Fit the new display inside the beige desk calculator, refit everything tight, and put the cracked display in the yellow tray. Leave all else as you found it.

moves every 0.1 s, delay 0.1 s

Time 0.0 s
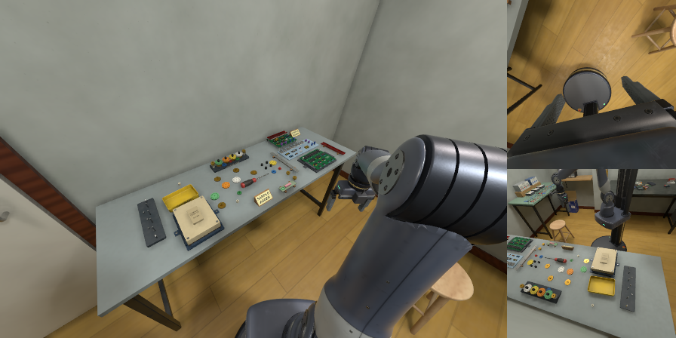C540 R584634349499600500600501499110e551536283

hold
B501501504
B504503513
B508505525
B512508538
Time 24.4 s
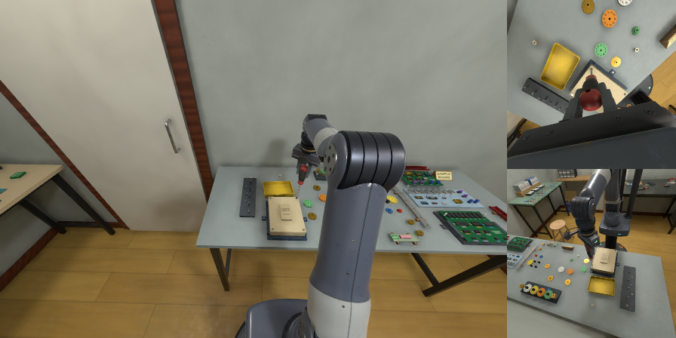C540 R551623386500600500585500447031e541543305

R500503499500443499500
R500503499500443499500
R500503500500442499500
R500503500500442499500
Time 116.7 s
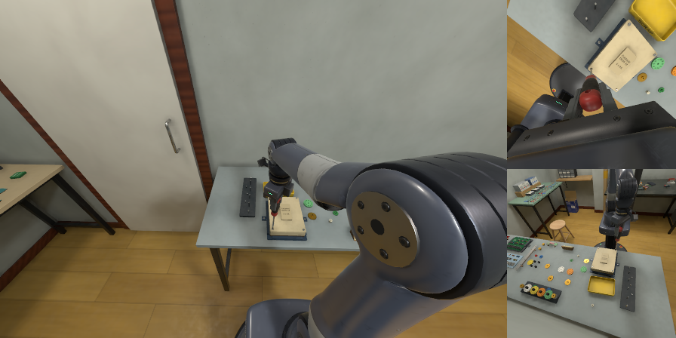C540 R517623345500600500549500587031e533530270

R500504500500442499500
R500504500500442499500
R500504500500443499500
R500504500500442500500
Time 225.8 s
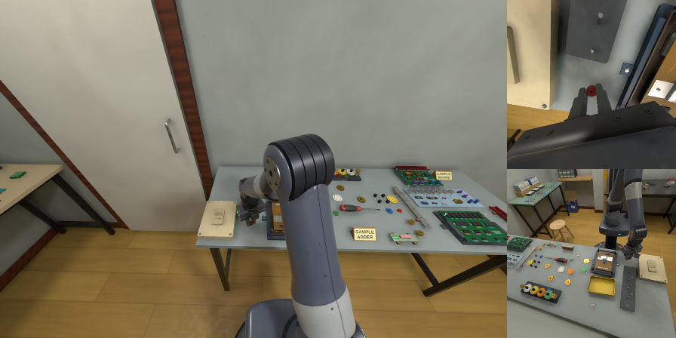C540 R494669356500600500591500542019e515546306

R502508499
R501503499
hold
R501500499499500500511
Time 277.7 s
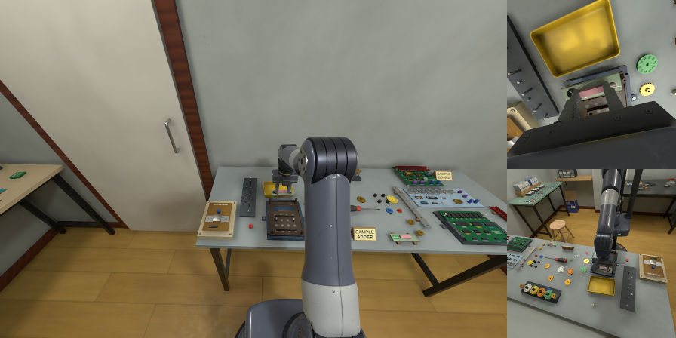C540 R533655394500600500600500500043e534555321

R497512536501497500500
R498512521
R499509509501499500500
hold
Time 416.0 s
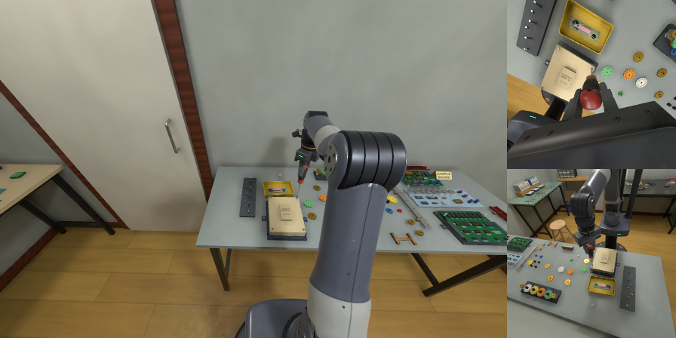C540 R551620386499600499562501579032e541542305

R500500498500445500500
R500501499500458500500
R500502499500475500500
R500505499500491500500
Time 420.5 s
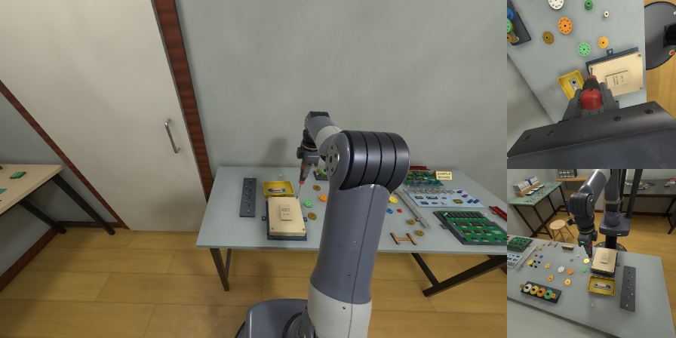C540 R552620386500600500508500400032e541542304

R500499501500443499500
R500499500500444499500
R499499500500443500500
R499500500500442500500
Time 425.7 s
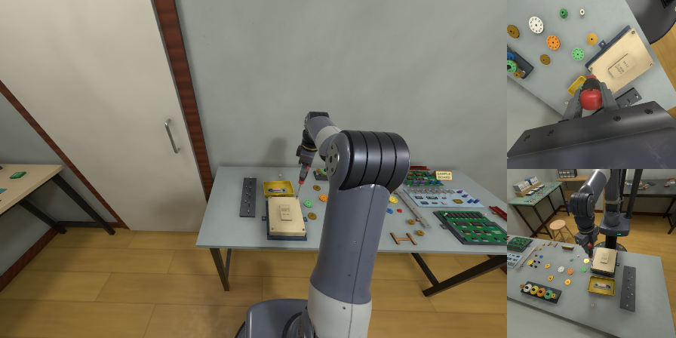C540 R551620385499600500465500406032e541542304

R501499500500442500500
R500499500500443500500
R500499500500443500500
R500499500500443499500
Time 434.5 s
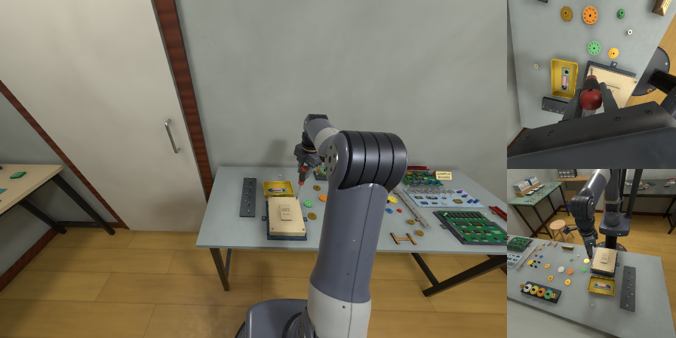C540 R552622386500600501541501409032e541542305

R500504498500535501500
R500504499
R500504499499505500500
hold
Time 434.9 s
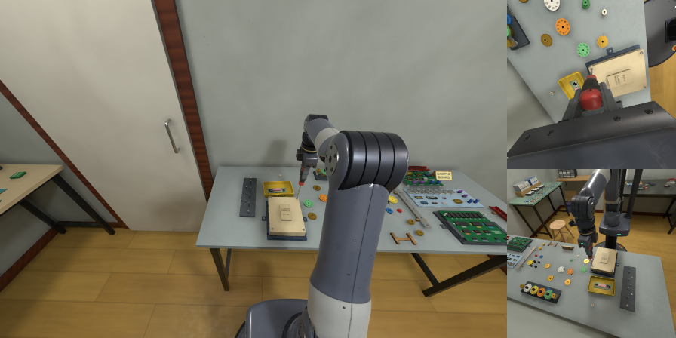C540 R552622386500600501492501400032e541542305

hold
R501502499500497500500
R501500499500493500500
R501497499500494500500
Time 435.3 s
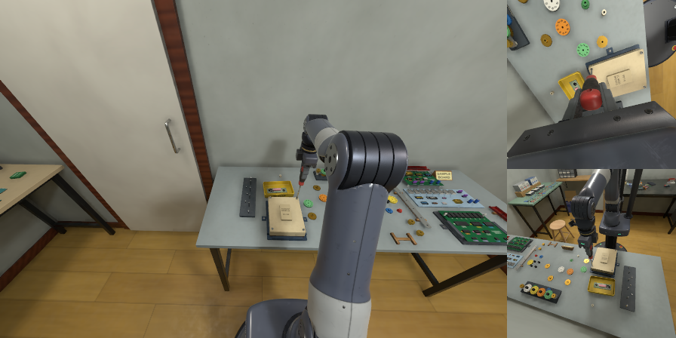C540 R551622386500600500493500400032e541542305

R500494499500495500500
R500489499500486500500
R498486500500475500500
R496486500500463500500
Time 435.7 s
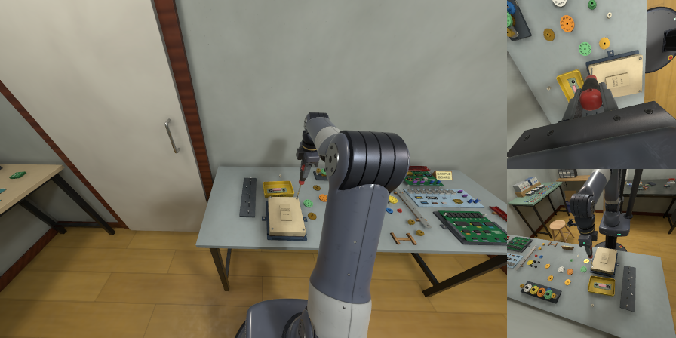C540 R551620386500600500508500400032e541542304

R493488500500454500500
R490490499500450500500
R488493500500449499500
R488496500500450499500
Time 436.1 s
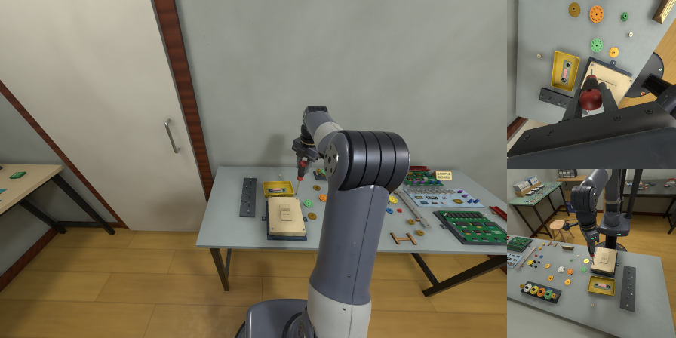C540 R548615386499600500567501426032e540541303

R487497499499450500500
R486498499499449500500
R486500499500449500500
R486501499500449500500
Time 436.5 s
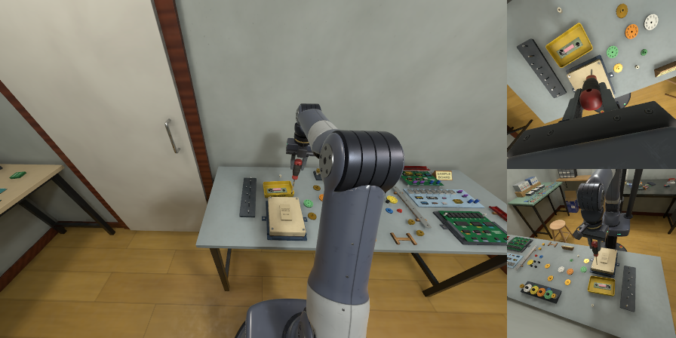C540 R542614386500600500600500494032e538541303

R486501498500448500500
R486501498500449500500
R486500498500449500500
R487500499500449500500
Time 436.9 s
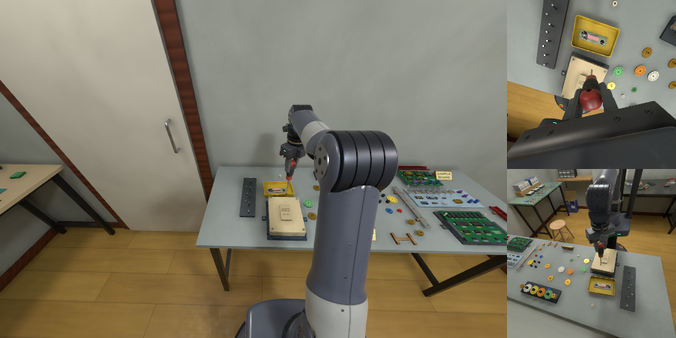C540 R536615386500600500576500565032e536541303

R487500499500450500500
R487500498501449500500
R487501498501449500500
R487500498500450500500
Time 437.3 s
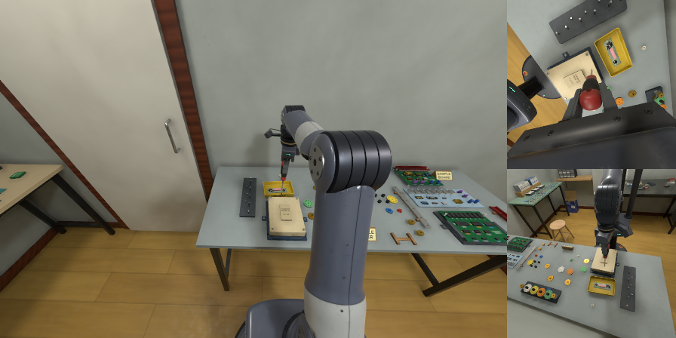C540 R530615386500600500507500600032e534541303

R487501499500449499500
R488500499500449499500
R488500498500449500500
R488500499500451500500
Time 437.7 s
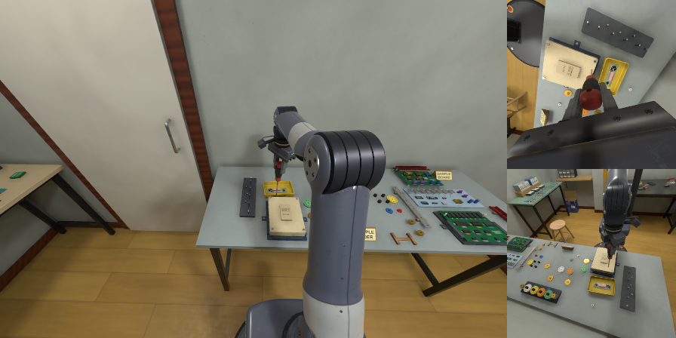C540 R524616386500600500436500577032e531541303

R489501499500454500500
R492500499500465500500
R495499499500478500500
R498499499500490500500
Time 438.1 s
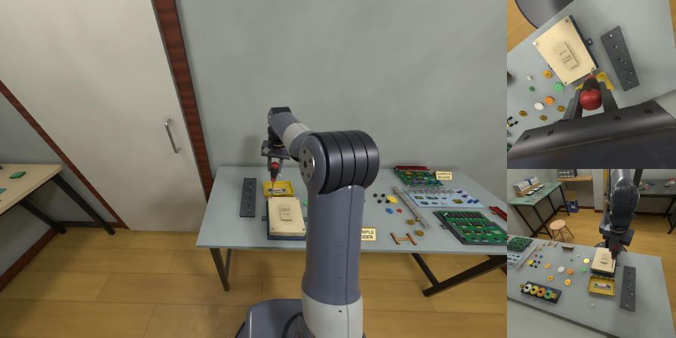C540 R519616385500600500402500521032e530542303

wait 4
R501499499
hold
hold
R501505501
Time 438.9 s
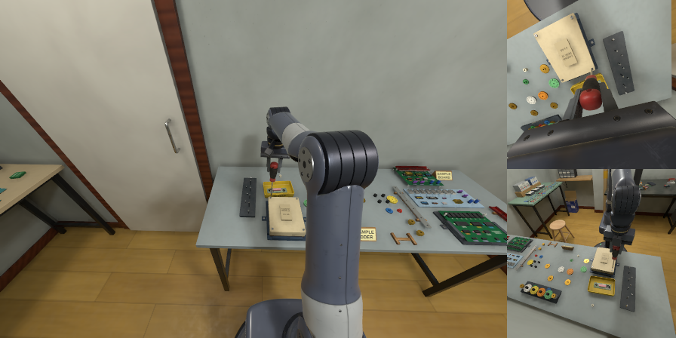C540 R519616385500600500401500512032e530542304

R501511503
R501511502
R501508500
R501506499501505500500
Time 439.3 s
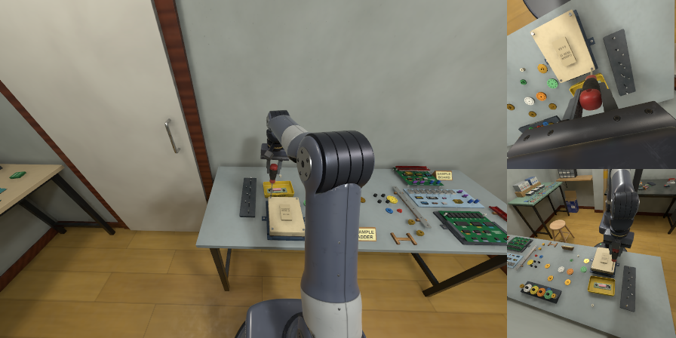C540 R519620387500600500401500512032e529543305

R500505499500514500500
R500503499500532500500
R500503499500548500500
R500503499500556501500
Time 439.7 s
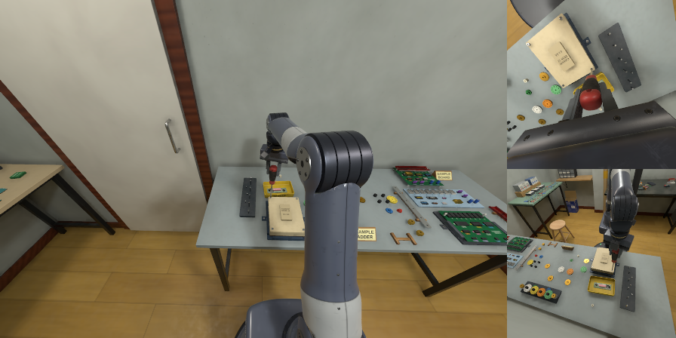C540 R519621387500600500407500536032e529543306

R500503500500558501500
R500503500500558501500
R500503500500558501500
R500503500500558501500
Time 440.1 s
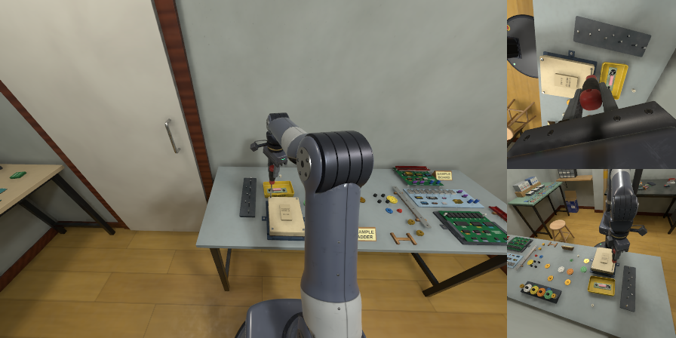C540 R519621387499600501467499594032e529543306

R500503500500558501500
R501503500500559501500
R501503500500558501500
R501503500500558501500
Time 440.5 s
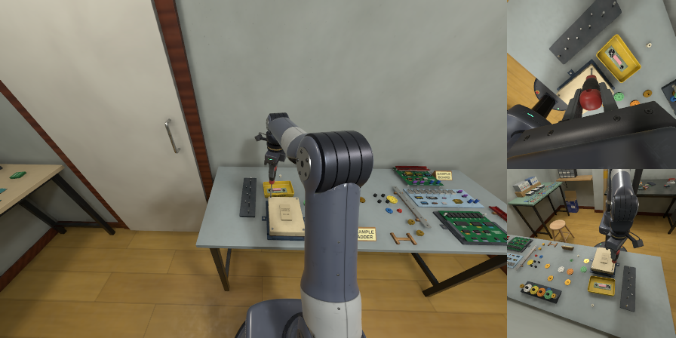C540 R519621387500600501551499586032e529543306

R501503500500558501500
R501503500500557501500
R501503500500558501500
R501503499500559501500
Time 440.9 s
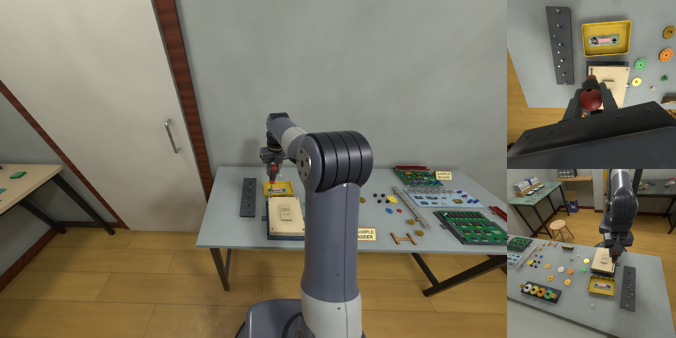C540 R519621387500600501599500517032e529543306

R501503499500558501500
R501503499500558501500
R501503499500558501500
R501503499500558501500
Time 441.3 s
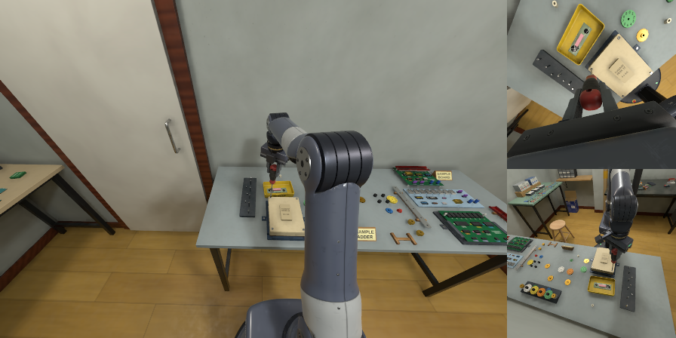C540 R519621387500600501575500434032e529543306

R501503499500558501500
R501503499500558501500
R500502498500558501500
R500502498500558500500
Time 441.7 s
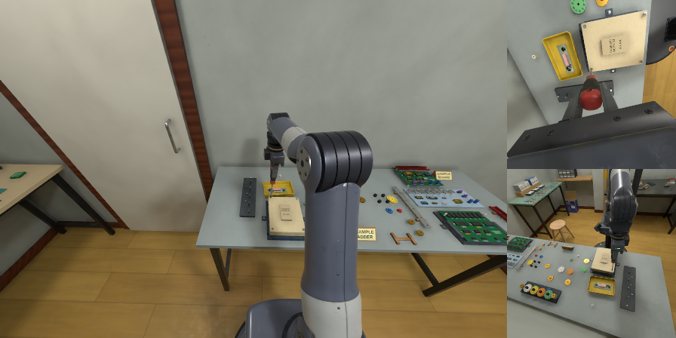C540 R519621387500600500498500400032e530543306

R500502499500559500500
R500502499500559501500
R501502498500554501500
R500502498500533500500
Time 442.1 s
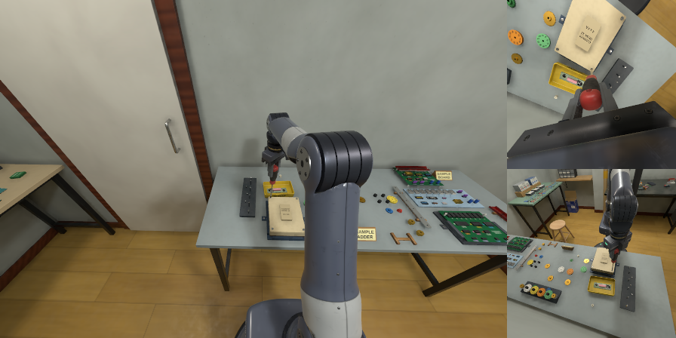C540 R519621387500600500422500438032e530543306

R500502499500512500500
hold
hold
R501498499500495500500
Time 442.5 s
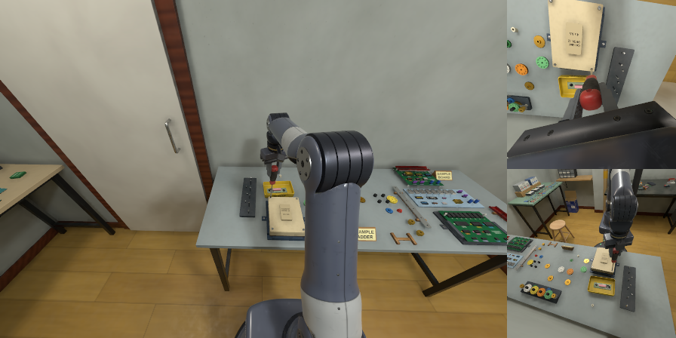C540 R519622387500600500407500464032e530543306

R501494499500489500500
R501493499500482500500
R500495499500474500500
R500498500500461500500
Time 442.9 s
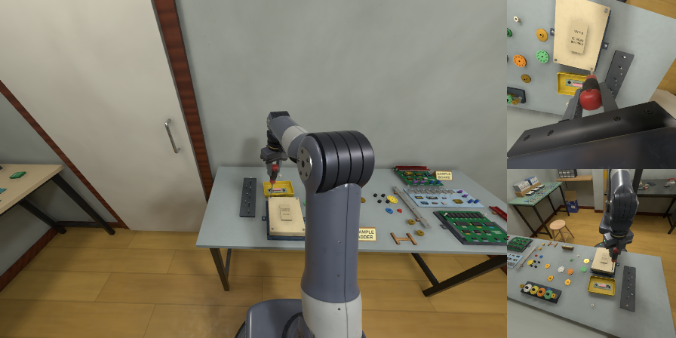C540 R519620387500600500414500449032e530543305

R501499500500449499500
R501499500500443499500
R501499500500442500500
R501499499500443500500
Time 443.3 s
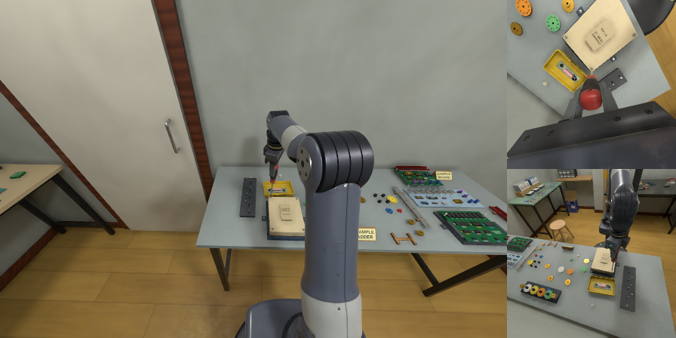C540 R519620387500600500468500405032e529543305

R501499499500444500500
R500499500500443500500
R500499500500443499500
R500499499500443499500
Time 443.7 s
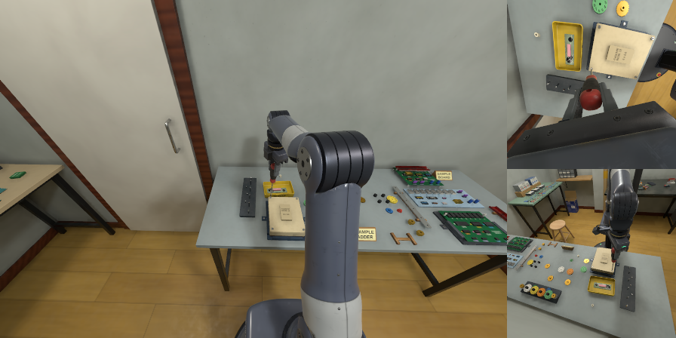C540 R519620387500600500552500415032e530543305

R500499499500443500500
R500499499500443500500
R500499499500443499500
R500499499500443499500
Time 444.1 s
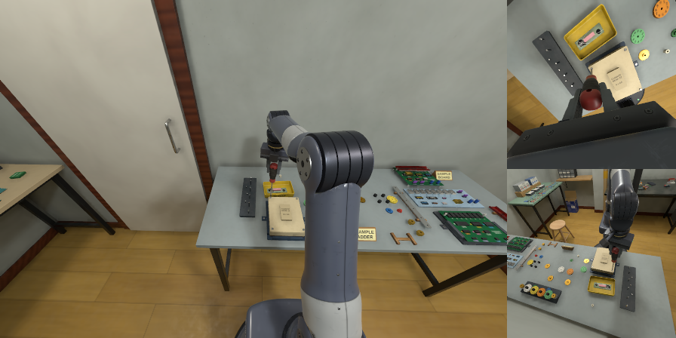C540 R519620387500600500599500485032e530543305

R500499499500443500500
R500499499500443500500
R500499499500443499500
R500499498500442499500
